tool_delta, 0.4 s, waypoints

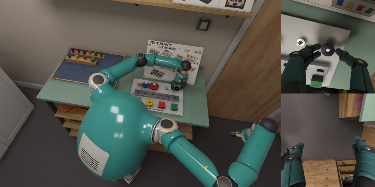R 531 811 288, 0 100 0, 17 0 98, 126, tips 0 -75 146, 12 74 147, -12 74 147. L 334 977 794, 0 100 0, 100 0 1, 38, tips 0 28 145, 12 -27 147, -12 -27 146. Base. Camera 1824, 4 80 60, 100 -5 0

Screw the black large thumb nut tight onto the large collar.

R500500500i500500500m500500500 L502499500500500399501t500500500i500500500m500501501 B500500500
